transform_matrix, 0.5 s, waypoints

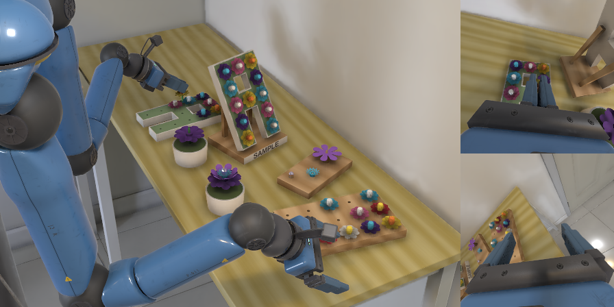R 568 -229 129, 74 18 -65, -11 -92 -38, 94. L 366 548 119, 78 22 -58, 27 -96 0, 9. Base. Camera 252 -1011 922, 13 82 -55, 98 -17 -2
right matrix: 0.667 -0.112 0.737 0.568 -0.353 -0.918 0.180 -0.229 0.657 -0.380 -0.652 0.129; gripper: 0.094
left matrix: 0.562 0.269 0.782 0.366 0.153 -0.963 0.221 0.548 0.813 -0.004 -0.583 0.119; gripper: 0.009
base: 0.000 0.000 0.000

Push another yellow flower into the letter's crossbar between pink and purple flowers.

right matrix: 0.667 -0.112 0.737 0.568 -0.353 -0.918 0.180 -0.229 0.656 -0.380 -0.652 0.129
left matrix: 0.563 0.269 0.781 0.364 0.155 -0.963 0.219 0.561 0.812 -0.003 -0.584 0.076
